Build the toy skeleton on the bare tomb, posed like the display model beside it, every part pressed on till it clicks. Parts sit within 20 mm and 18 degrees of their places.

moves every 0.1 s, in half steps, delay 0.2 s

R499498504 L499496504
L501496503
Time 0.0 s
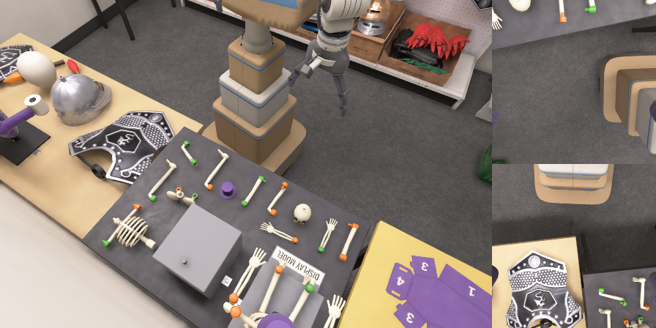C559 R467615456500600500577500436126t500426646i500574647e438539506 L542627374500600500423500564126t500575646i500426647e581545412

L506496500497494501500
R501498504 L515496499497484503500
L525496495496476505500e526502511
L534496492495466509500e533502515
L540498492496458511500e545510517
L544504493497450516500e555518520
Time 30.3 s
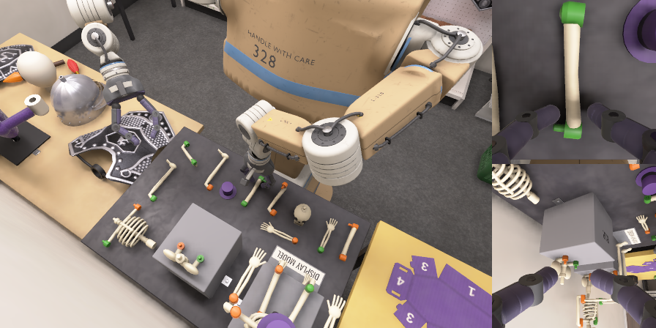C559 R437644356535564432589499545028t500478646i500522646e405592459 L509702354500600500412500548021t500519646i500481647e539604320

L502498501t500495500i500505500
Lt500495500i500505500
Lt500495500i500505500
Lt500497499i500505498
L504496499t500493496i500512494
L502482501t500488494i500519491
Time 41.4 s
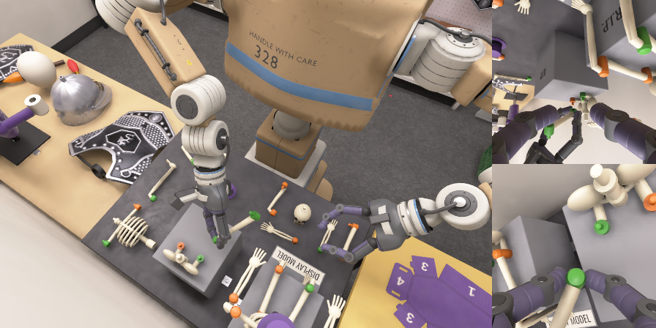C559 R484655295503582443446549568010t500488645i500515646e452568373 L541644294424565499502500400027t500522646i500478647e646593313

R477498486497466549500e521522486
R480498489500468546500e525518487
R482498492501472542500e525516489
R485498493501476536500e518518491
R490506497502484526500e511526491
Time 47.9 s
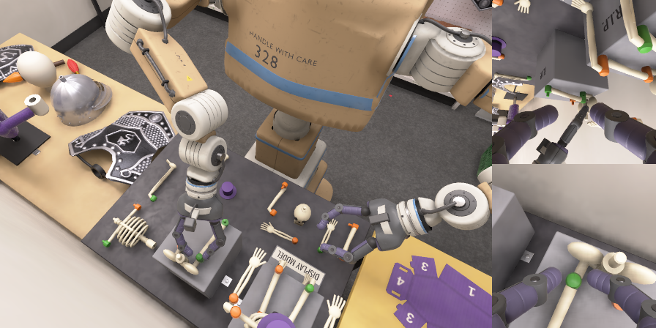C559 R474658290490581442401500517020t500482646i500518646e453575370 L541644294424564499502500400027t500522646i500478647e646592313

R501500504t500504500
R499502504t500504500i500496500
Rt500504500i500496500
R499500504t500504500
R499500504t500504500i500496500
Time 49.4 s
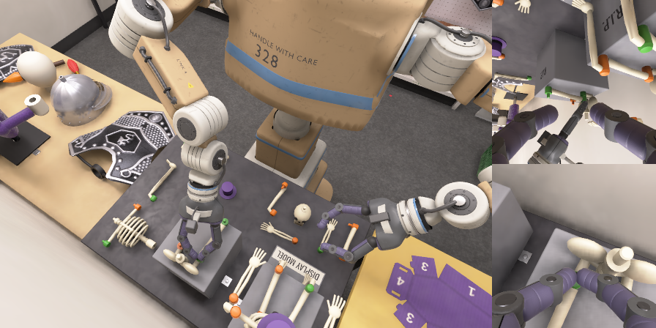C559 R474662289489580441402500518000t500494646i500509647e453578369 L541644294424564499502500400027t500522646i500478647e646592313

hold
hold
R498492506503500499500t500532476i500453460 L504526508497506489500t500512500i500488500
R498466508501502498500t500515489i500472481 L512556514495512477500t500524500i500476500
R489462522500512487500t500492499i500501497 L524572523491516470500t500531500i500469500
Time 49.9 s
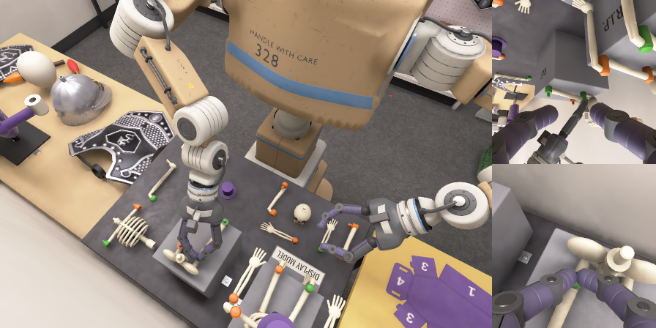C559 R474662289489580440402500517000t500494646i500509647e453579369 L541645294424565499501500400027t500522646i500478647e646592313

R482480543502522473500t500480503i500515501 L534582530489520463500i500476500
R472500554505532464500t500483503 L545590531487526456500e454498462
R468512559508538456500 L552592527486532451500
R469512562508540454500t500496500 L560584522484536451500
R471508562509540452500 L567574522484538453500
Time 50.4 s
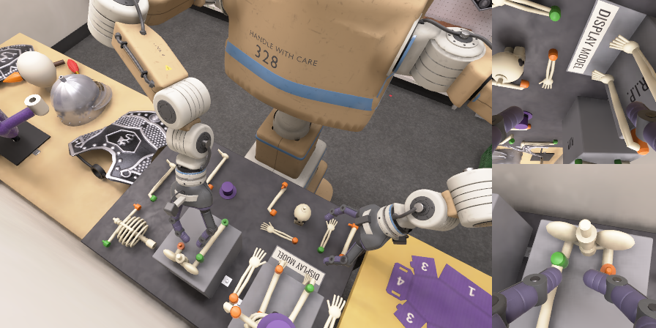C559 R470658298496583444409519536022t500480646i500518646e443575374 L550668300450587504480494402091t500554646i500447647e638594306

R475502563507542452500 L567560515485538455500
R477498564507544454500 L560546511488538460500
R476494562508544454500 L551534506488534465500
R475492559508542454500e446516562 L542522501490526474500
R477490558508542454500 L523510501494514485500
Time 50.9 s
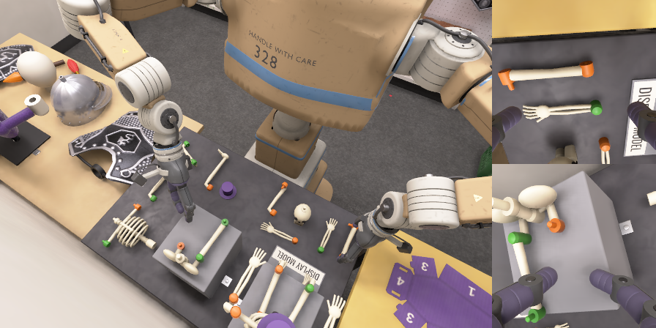C559 R463660315512585448447549569027t500477646i500521647e422581388 L568686304490599503445497417092t500555646i500446647e625596299

R477486558508544454500
R476482555510544455500
R474482555510544455500
R472480554508544454500
R471478551508544456500
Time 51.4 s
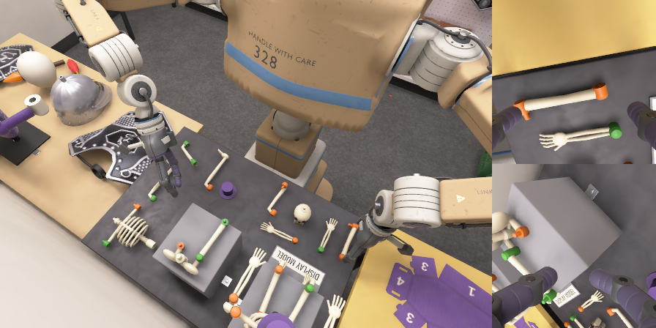C559 R457656330526581447503554584027t500477646i500521647e408586408 L573689304500600500437500422092t500555646i500446647e620596297

R470478553510546455500
R469478551510544457500
R465476550510544457500 L502498501500502500500
R463474549510544457500
R464476547509542459500
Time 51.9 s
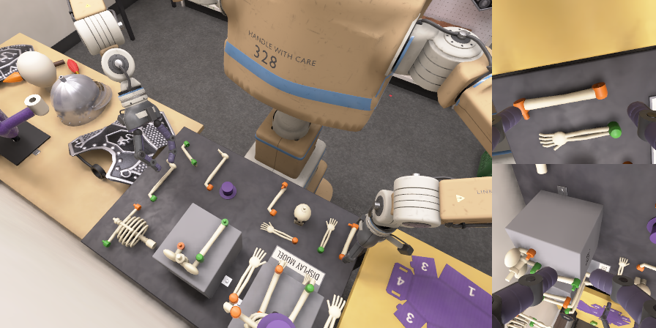C559 R448651344533573440557535574027t500477646i500521647e402590433 L573689304500600500437500422092t500555646i500446647e620596297

R465478543508538463500
R465480537506532468500
R471482531504526474500
R486488518503516484500
R498494508
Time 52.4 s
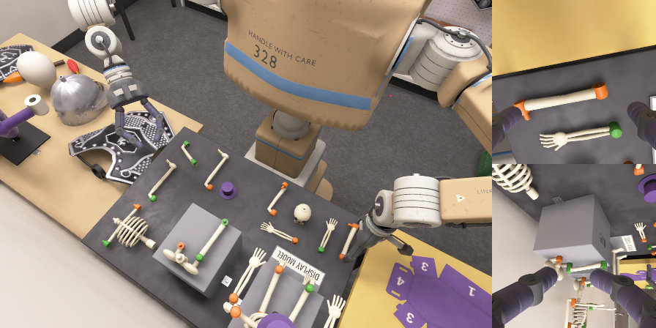C559 R438645355535565433587505549027t500477646i500521647e404592455 L573689304500600500437500423092t500555646i500446647e620597297

hold
hold
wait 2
R502498501
R504498499 L504498501
hold
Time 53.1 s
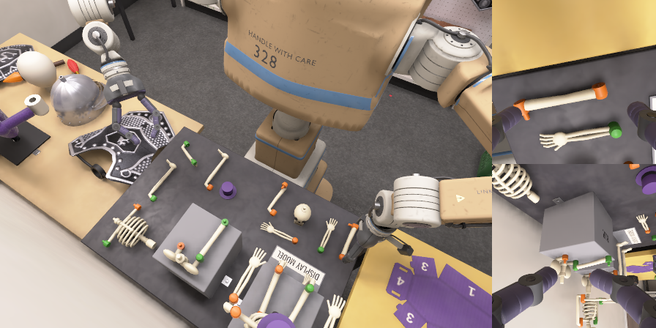C559 R437644356535564432589500545027t500477646i500521647e405592459 L573689304500600500437500423092t500555646i500446647e620597297

hold
R501498503 L501498503
hold
L501512503
L501536503
L502548501500498500500
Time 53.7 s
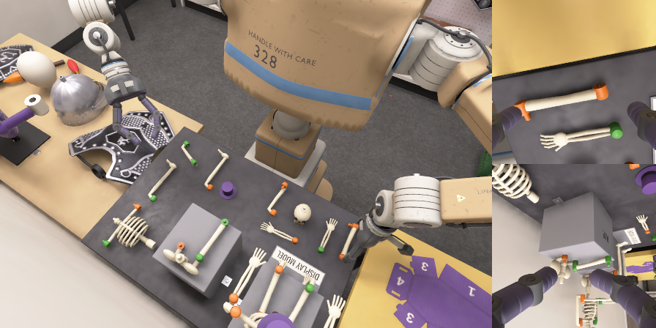C559 R437644356535564432589500545027t500477646i500521647e405593459 L573689304500600500437500423092t500555646i500446647e620597297

L502546501
L501536503
L501528503
L500516506
L500504513e492500498
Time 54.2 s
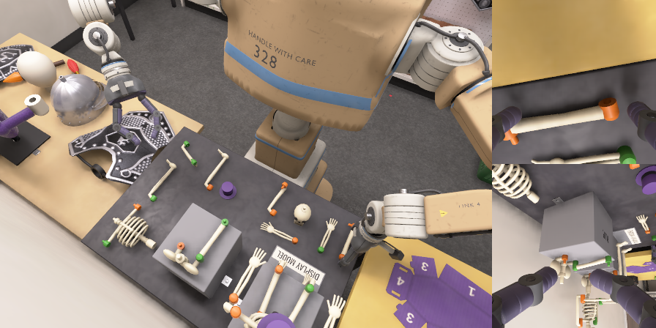C559 R437644356535564432589500545027t500477646i500521647e405593459 L573701304500600500437500422092t500555646i500446647e618603297

L500500519
L500498519500500500500
L503496518
L503496518
L502498520
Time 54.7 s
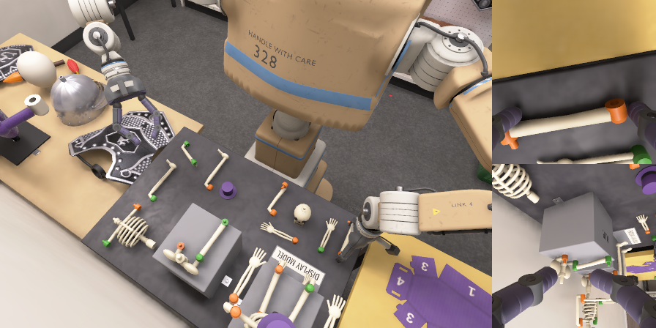C559 R437644356535564432589500545027t500477646i500521647e405593459 L573703307500600500437500422092t500555646i500446647e617604297

L502498520
L502498520
L502498520
L502498520
L502498520
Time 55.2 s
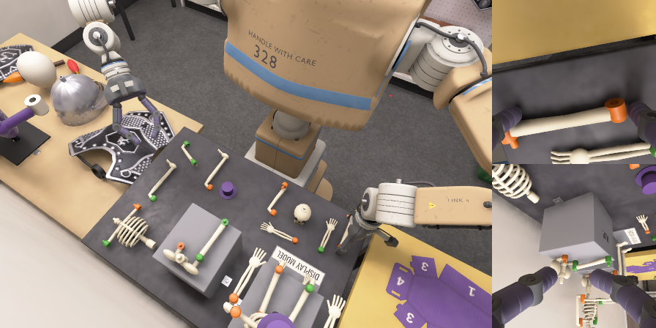C559 R437644356535564432589500545027t500477646i500521647e405593459 L573702312500600500437500422092t500555646i500446647e616605297

L502496513
L501492503
L501482496
L501468496
L501470498
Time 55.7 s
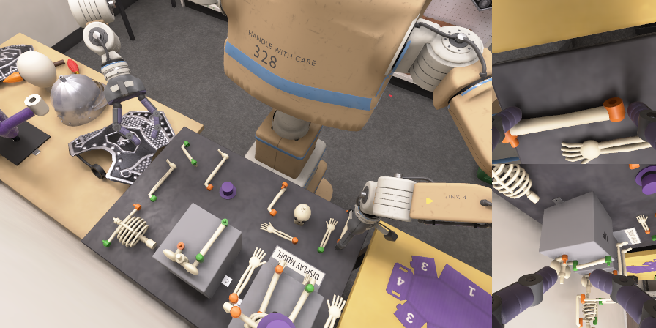C559 R437644356535564432589500545027t500477646i500521647e405593459 L573701315500600500437500422092t500555646i500446647e616606296

L501484498
hold
L502498501
hold
L501490503500502500500t500485500i500511500
L501474503500506500500
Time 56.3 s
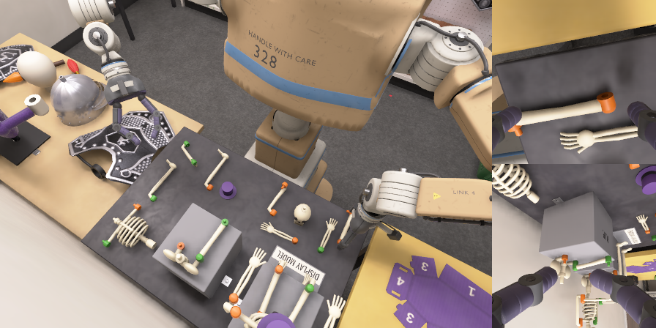C559 R437644356535564432589500545027t500477646i500521647e405593459 L573697314500600500437500422092t500555646i500446647e616603296

L501466504502516501500i500511500
L499466508504528499500t500496500i500511500
L501470511507542498500i500512500e491474495
L503470511507552498500t500498500i500512500e487462494
L503472511509556499500t500489500i500512500e487468496
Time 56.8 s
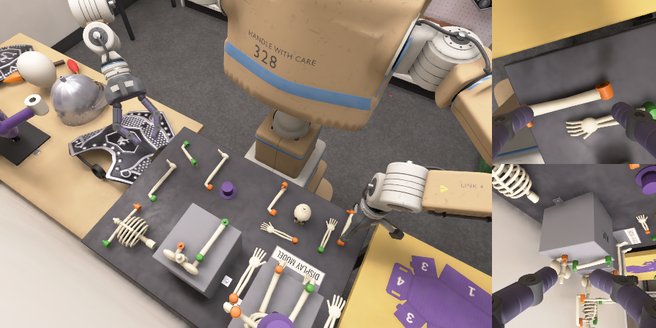C559 R437644356535564432589500545027t500477646i500521647e405593459 L573691315500600502428501430066t500540646i500458647e617599296

L505478512509558499500t500488500i500505500e490478497
L506484513509560499500t500496500
L506488513511562499500t500497499i500509498
L506496513511562499500t500499500i500502500
L506504513512560502500t500493499i500508498
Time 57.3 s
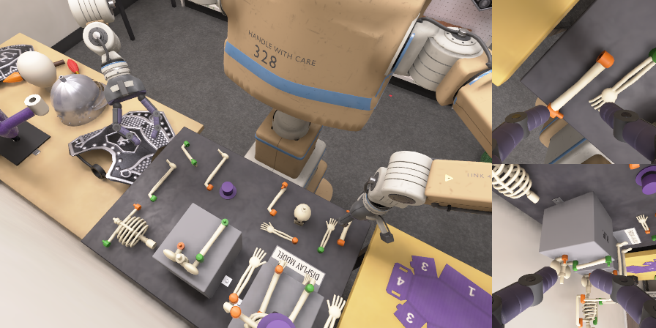C559 R437644356535564432589500545027t500477646i500521647e405593459 L574685318504600508403506477043t500530646i500471647e614592295

L505508512511558504500t500488497i500513496
L505512510511554504500t500498500i500498500
L505516512511548504500t500502501
L503516509510542503500
L504512508506530502500
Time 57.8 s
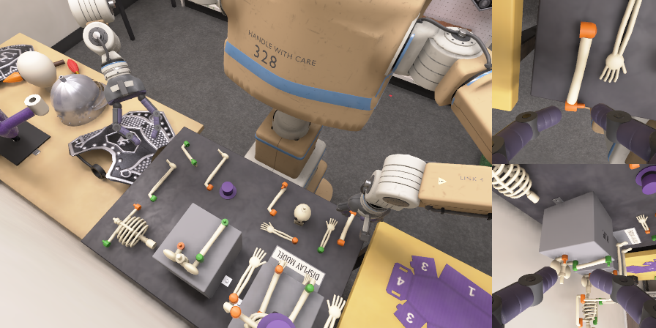C559 R437644356535564432589500545027t500477646i500521647e405593459 L575686321509598515406504533023t500522644i500482644e612594294

hold
L502500501
hold
hold
L504522508t500495500i500504500
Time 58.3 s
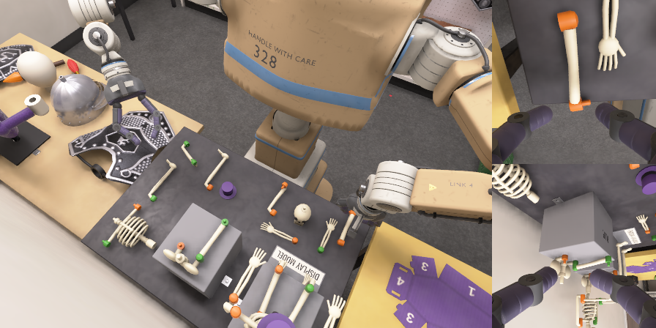C559 R437644356535564432589500545027t500477646i500521647e405593459 L575689323512598517415501553037t500527646i500474646e610596294

L506546513
L507550511499500502500t500495500i500504500e493530502
L506540508t500495500i500504500
L506530506t500495500i500504500
L504522506t500495500i500504500
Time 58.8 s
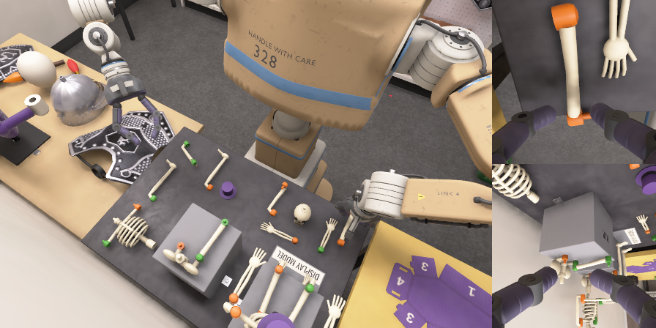C559 R437644356535564432589500545027t500477646i500521647e405592459 L576699324511598517415501553028t500522646i500477646e609601294

L503512503t500495500i500504500
Lt500495500i500504500
L502500501500500500500t500495500i500504500
Lt500495500i500504500
Lt500495500i500504500
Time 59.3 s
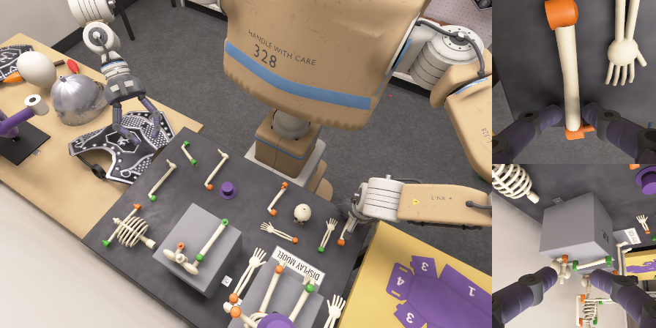C559 R437644356535564432589500545027t500477646i500521647e405592459 L577703325511598517415500553015t500515646i500483646e609605295

Lt500495500i500504500
R504498499499498502500t500494500i500506500 L504498499t500499500i500501500
R512502489494490511500i500507500 L504484499t500494497i500508497
R520506477491482520500 L502466501t500490495i500515493
R526510471487474527500 L485452506501498503500t500491495i500514494
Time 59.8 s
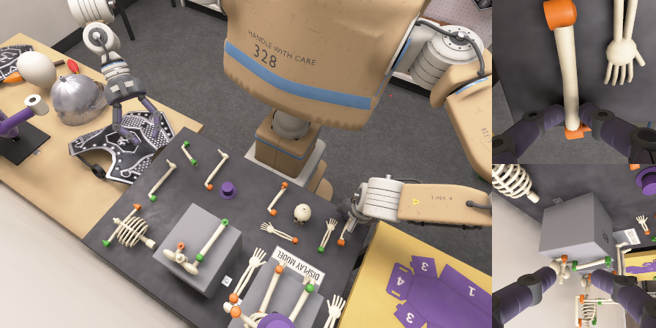C559 R438644356535564432588502547032t500475646i500524647e405592459 L577702325511598518415500553010t500512647i500485647e609604295

R534512467483468532500t500499500e488498448 L467446510504494508500t500496498i500508497
R539514464482464536500e490496440 L448444519509492511500t500494497i500509496
R545514460479462537500 L429442523512492514500t500495498i500507497
R551516460478460537500 L417442523513492517500i500508497
R554514463478460537500 L411442522515492518500t500493497i500510496
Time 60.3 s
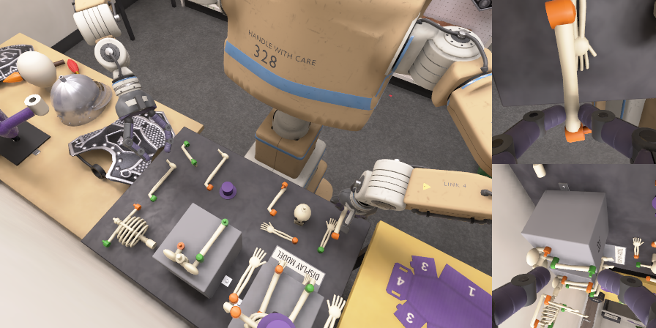C559 R446648346536565433567533567040t500471646i500528647e402592447 L567689328503597522413492549008t500511646i500486646e609598294

R558514464476460536500 L409444521518496516500t500492496i500512495e464478495
R562514465475460538500 L406444518518498514500t500490496i500514494e455476496
R564512466474462536500 L405448513518498514500t500489495i500516493
R569512470474462534500 L404450511520498515500t500494497i500510496
R572508473474462536500 L404450505520500517500t500495498i500508497
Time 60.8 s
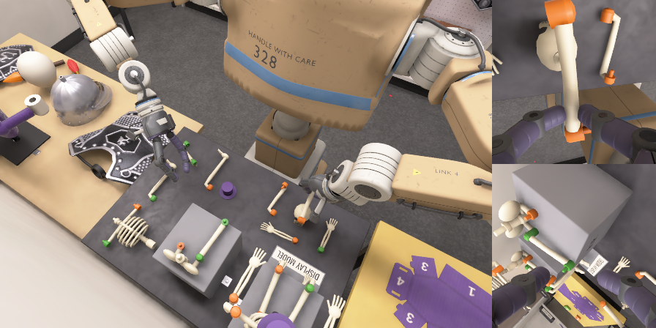C559 R462653335539563433521565573041t500471646i500528647e402595428 L542674333489593536413473542007t500510645i500486646e599591292

R575508476472462535500e522512433 L405452501517502518500t500496499i500507498
R574506478473464531500 L410458498517502520500
R567504482477470526500 L419464497515502518500t500494498i500508498
R561502488478474522500 L430468494512502516500t500493497i500510496
R551500493481478519500 L443474494508500513500t500494497i500508497
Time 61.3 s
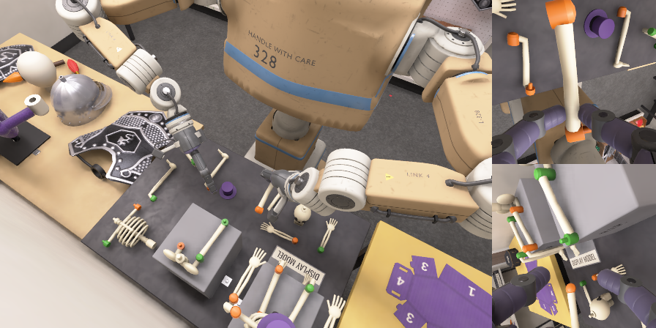C559 R481656328544560432475580555041t500471646i500528647e407599411 L515662334476582552420453537008t500511646i500486646e587590293

R528498497490488511500 L470484496504500508500t500495498
Li500507497
R503496503
hold
R502500501499500497500t500505500i500495500 L501498503
